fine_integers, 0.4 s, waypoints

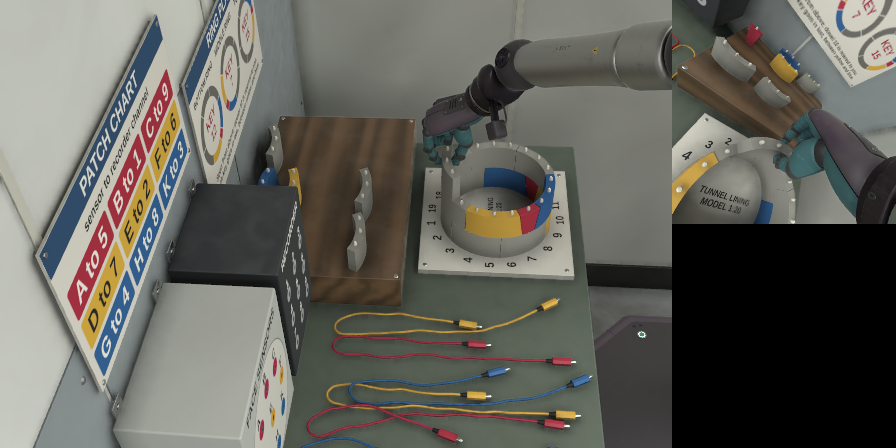R 537 -21 79, -3 -13 -99, 100 -8 -2, 5, tips 15 32 124, 16 60 126, 7 45 63, -11 42 56, -22 41 51. Base. Camera 522 1101 1064, 13 -69 -71, -99 -12 -7
53682,-2098,7921,22441,20807,-1677,520,1462,3240,12413,1580,6033,12556,678,4487,6288,-1051,4231,5596,-2183,4143,5125,0,0,0

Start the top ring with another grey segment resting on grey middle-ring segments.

53789,-2057,9683,22450,20831,-1698,1456,1461,2598,12420,1479,6767,12560,678,4335,6754,-998,4016,6066,-2183,4043,5425,12,10,0
